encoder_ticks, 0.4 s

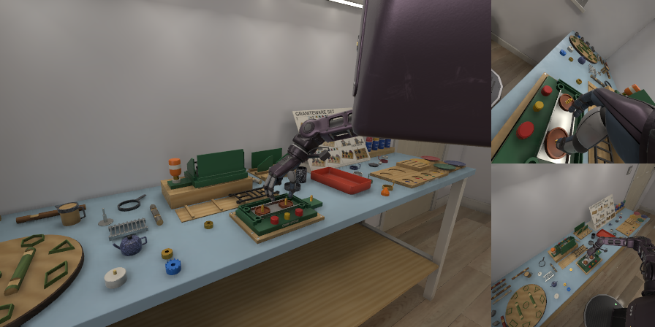R joints -15 63 -3 88 98 -51 -66, 360 -383 65, 0 0 -100, 66 75 0, 45, tips 13 10 105, 20 67 106, 5 67 106, -8 34 56, -18 33 50. Torso joints 752. Base. Camera 93 200 355, 53 -80 -29, -83 -55 -1
1880,2761,2015,3054,3161,1466,1293,45,13,10,105,20,67,106,5,67,106,-8,34,56,-18,33,50,752,0,0,2048

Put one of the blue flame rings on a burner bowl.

2013,2722,1882,3200,2982,1458,1521,41,13,12,105,20,67,105,5,67,105,-9,34,56,-18,33,50,752,0,0,2048
